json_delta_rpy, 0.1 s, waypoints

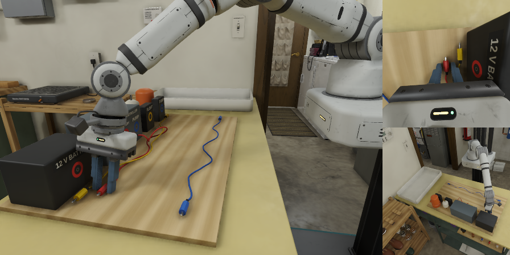R 682 409 28, 13 16 -98, 99 -4 12, 23. Base. Camera 410 803 308, 18 -93 -33, -98 -19 -2

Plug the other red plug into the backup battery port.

{"arm": {"position": {"x": 0.1, "y": 0.2, "z": 0.9}, "rotation": {"roll": 0.0, "pitch": 0.0, "yaw": -0.5}, "grip": 0.00}, "base": {"forward": -0.1, "left": 0.0, "turn_left": 0.0}}
